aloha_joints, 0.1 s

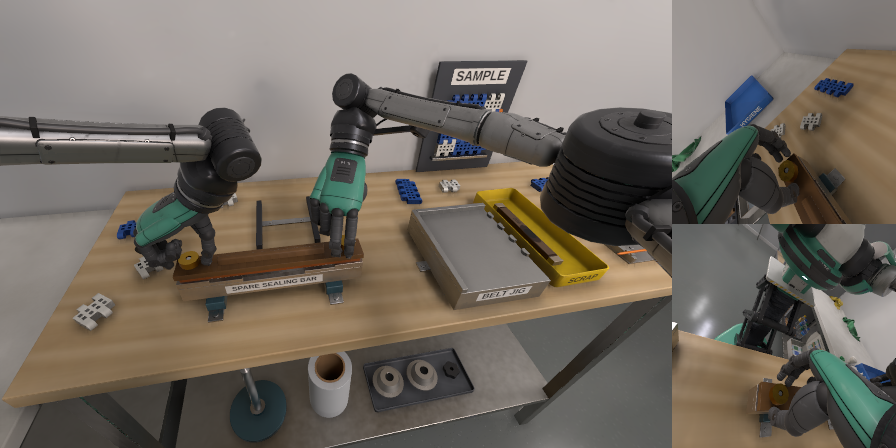R joints 102 23 -98 57 129 -105 -118, 516 -120 950, 0 0 -100, -91 42 0, 38, tips 15 20 124, 24 74 126, 6 73 125, -10 41 66, -21 40 59. L joints 115 22 -112 92 84 -105 145, 517 130 949, 1 0 -100, -18 -98 0, 39, tips 15 -20 124, 24 -74 125, 6 -73 125, -10 -40 66, -22 -40 59. Torso joints 231. Base. Head -12 31. Camera 149 -18 1293, 75 -17 -63, -20 -98 3
[2.013, 0.387, -1.952, 1.610, 1.473, -1.838, 2.524, 0.40, 0.015, -0.020, 0.124, 0.024, -0.074, 0.125, 0.006, -0.073, 0.125, -0.010, -0.040, 0.066, -0.022, -0.040, 0.059, 1.776, 0.403, -1.712, 1.003, 2.247, -1.838, -2.057, 0.40, 0.015, 0.020, 0.124, 0.024, 0.074, 0.126, 0.006, 0.073, 0.125, -0.010, 0.041, 0.066, -0.021, 0.040, 0.059, 0.231, 0.000, 0.000, 0.000, -0.202, 0.549]

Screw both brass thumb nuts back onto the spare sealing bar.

[2.012, 0.387, -1.956, 1.609, 1.478, -1.832, 2.527, 0.39, 0.015, -0.022, 0.124, 0.024, -0.071, 0.125, 0.006, -0.071, 0.125, -0.010, -0.040, 0.065, -0.022, -0.040, 0.059, 1.775, 0.402, -1.714, 1.002, 2.245, -1.836, -2.056, 0.38, 0.015, 0.023, 0.124, 0.024, 0.070, 0.125, 0.006, 0.071, 0.125, -0.010, 0.041, 0.066, -0.021, 0.040, 0.059, 0.232, 0.000, 0.000, 0.000, -0.201, 0.549]
